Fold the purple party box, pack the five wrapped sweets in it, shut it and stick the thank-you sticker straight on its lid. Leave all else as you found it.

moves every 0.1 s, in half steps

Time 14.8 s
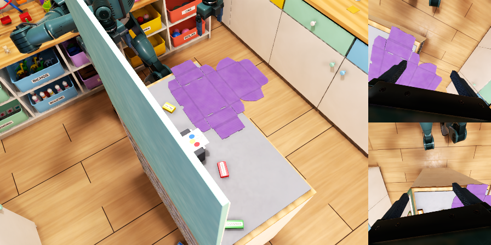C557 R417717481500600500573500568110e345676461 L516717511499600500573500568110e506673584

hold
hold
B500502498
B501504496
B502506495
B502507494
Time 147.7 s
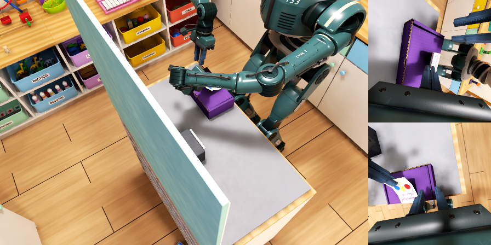C557 R502730472480594473448513584027e485670556 L506736446542577548568438539000e555684405

R547518441500504522504e492498391 L490538494
R544520442500504522500e503506383 L494524498
R540526443501504520503e511512386 L498512499e496502505
R535534445501504520500e519518393 L498504499500498500500e499498502
R529538449501502520500 Le500492500
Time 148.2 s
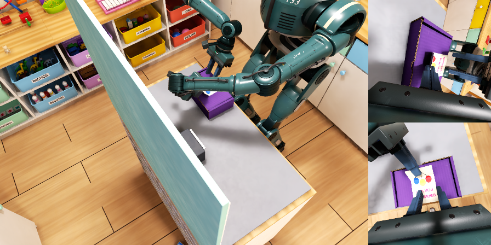C557 R513736457463589474449504586034e487672526 L504742445542577548568438539000e554686408

R518546471
R506542490
R500526500 L500500500
R499512502500500500500
R496498499
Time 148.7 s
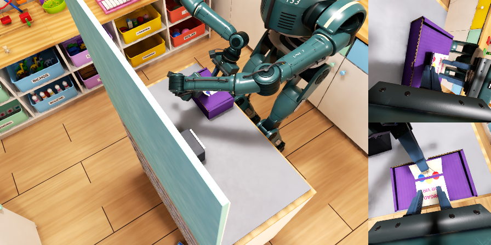C557 R516743452455586475450500587034e489676518 L504742445541578548568439540000e554686408

R487484495
R466482482
R454494475
R466518482
R486530492 L500500500500500500514
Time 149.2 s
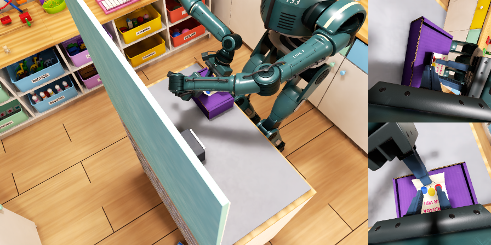C557 R509742448456586475450500587034e489676520 L504742445542577548568439540000e554686408

R498522499
hold
hold
L497500497
L488482487
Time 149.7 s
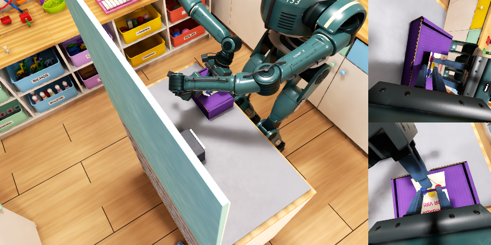C557 R508743447455586475450500587034e489677519 L504742445541577548568439540014e554686408

R498512499 L480460475
R494498498e500492500 L487440458497504507500
R486484492e497480503 L503428443493508517518
R467482480 L529434426490510526500
R454494475 L553450420488510530533
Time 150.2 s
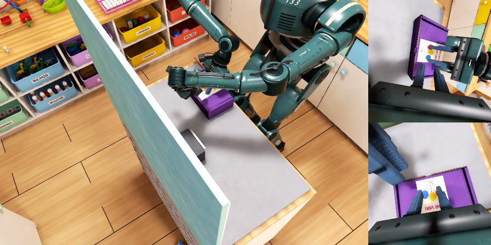C557 R505741445456586475450500587034e488674520 L504727432534584542577449539027e560676398

R464518482 L565464416487512532500e603462397
R484532492 L568472415487512532534e606468411
R499522497 L568478415489512532500e616478424
R500512500 L567482417490512530523
R502490501 L552490434491510522500
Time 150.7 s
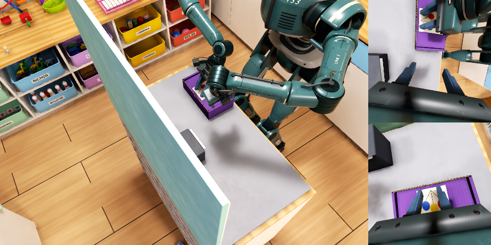C557 R500744443456586475450500587034e489676520 L523719410510595529592479534072e589669376

R502462507501500496510 L533494459494506515500
R494434532500500489500 L516496481497504507500
R486426561502498479518
R478434582503498475500 L500500500
R475446591501498475510e491472619
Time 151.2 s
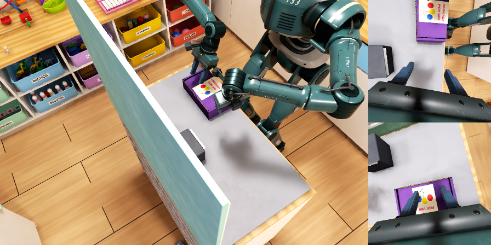C557 R498729454467591476449505586053e485668536 L528718404504596527594487532077e598669373

R474458597501498475500
R471466600504498474511
R468474601504496474500
R470480598503496475505
R477486579504498480500
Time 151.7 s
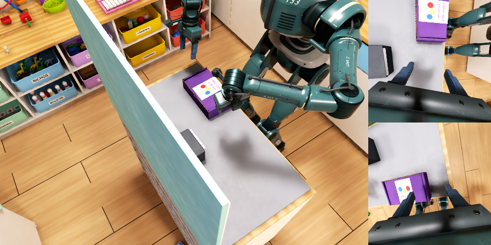C557 R489720480490597477449515585077e488667569 L528718404505596527594487532077e598669373

R484492552503500488500
R492496525502500494500
hold
hold
R498502499500500500500
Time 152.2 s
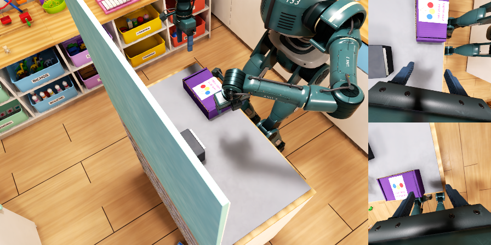C557 R487719487496597478450517585077e491667575 L528718404505596527594487532077e598669373

hold
R500500500
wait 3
R502500501
hold
hold
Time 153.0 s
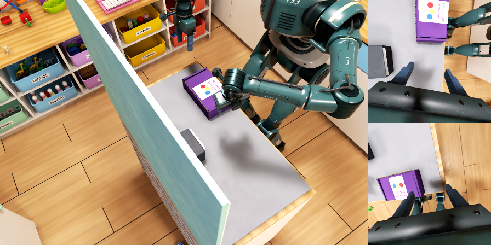C557 R488719487496597478450517585077e491668575 L528718404505596527594487532077e598669373

hold
hold
hold
hold
hold
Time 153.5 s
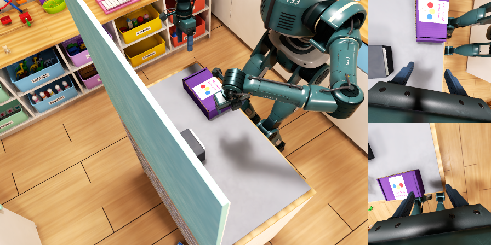C557 R487719487496597478450517585077e491668575 L528718404505596527594487532077e598669373

hold
hold
hold
hold
hold
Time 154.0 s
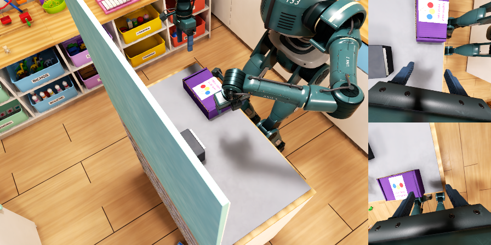C557 R487719487496597478450517585077e491668575 L528718404505596527594487532077e598669373

done
